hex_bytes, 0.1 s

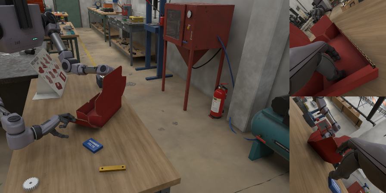R -364 588 807, 68 63 38, 25 -68 69, 67, tips 15 6 124, 24 87 126, 5 87 125, -11 40 66, -27 37 59. L -253 650 1119, 0 100 -1, 33 1 94, 39, tips 19 -20 123, 23 -72 125, 5 -75 125, -11 -40 64, -27 -37 59. Base. Camera 1447, 1 45 89, 100 -1 0

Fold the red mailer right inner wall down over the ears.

83787A85C7B580382F4EF800800800800800800800800800800800800800800800800800800800800800905800800800800800800800800800800800800800800800800800800
